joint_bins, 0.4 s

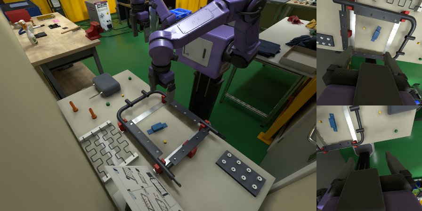R joints 170 40 44 110 1 -113 83, 379 -191 426, 0 0 -100, 0 -100 0, 94. L joints 153 1 17 83 16 -84 42, 537 144 328, 0 0 -100, 0 -100 0, 94. Torso joints 755. Base. Camera 848 488 750, -45 -52 -73, -75 66 -2

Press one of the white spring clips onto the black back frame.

128 128 128 128 128 128 128 255 129 148 125 140 110 127 131 255 128 128 128 128
